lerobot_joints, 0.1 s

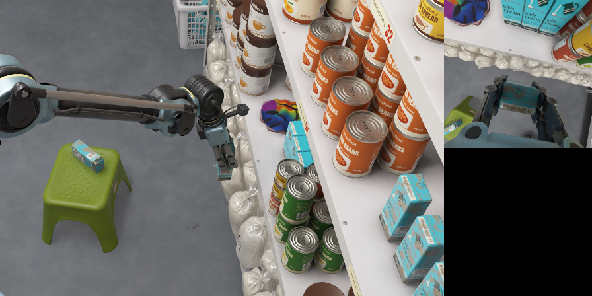R joints -76 44 126 -10 75 32, 513 831 671, 22 21 -95, 70 -71 0, 53. Camera 1034 -55 1943, -33 54 -77, 80 60 8
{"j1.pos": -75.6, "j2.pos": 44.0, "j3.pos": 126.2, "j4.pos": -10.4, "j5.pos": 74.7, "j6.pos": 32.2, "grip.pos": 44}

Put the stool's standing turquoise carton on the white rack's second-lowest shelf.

{"j1.pos": -73.1, "j2.pos": 46.1, "j3.pos": 121.4, "j4.pos": -9.9, "j5.pos": 73.9, "j6.pos": 29.8, "grip.pos": 41}
